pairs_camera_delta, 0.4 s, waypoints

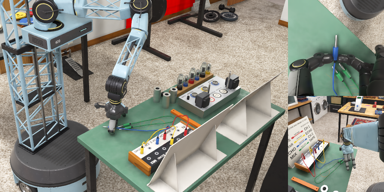R -155 168 1865, -9 79 61, 16 -59 79, 7, tips 0 -18 155, 30 113 166, 0 12 159, -30 115 165. Base. Camera 1184, 5 -83 -55

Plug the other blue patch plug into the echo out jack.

position x=+1 y=-7 z=-5 rotation rx=+0.2 ry=-0.1 rz=+0.0 grip=-7 thumb thumb_x=+0 thumb_y=+14 thumb_z=-7 index index_x=+0 index_y=-13 index_z=+8 middle middle_x=+0 middle_y=-25 middle_z=-16 ring ring_x=+0 ring_y=-10 ring_z=+6
